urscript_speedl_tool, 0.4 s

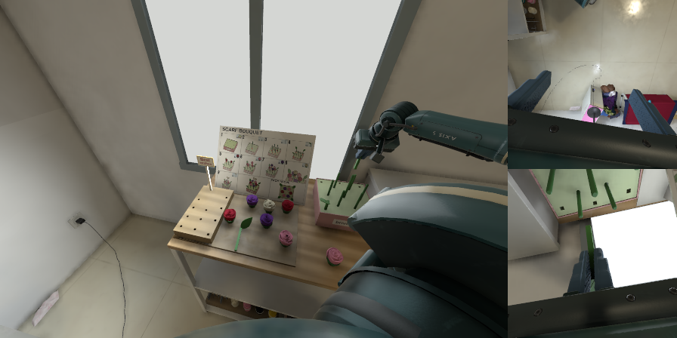R 388 350 545, 9 87 49, -98 -1 20, 7. L -413 237 -88, 1 100 0, -44 1 -90, 110. Base. Head -36 37. Camera 596, 0 60 80, 100 0 0

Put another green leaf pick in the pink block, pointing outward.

speedl(in_tool([0.027, -0.097, 0.169, 0.00, -0.02, -0.03]), a=5) # right
rq_move(255) # right
speedl(in_tool([0.000, 0.000, 0.000, 0.00, 0.00, 0.00]), a=5) # left
rq_move(0) # left
set_base([0.000, 0.000, 0.000])
set_head([0.00, 0.00])
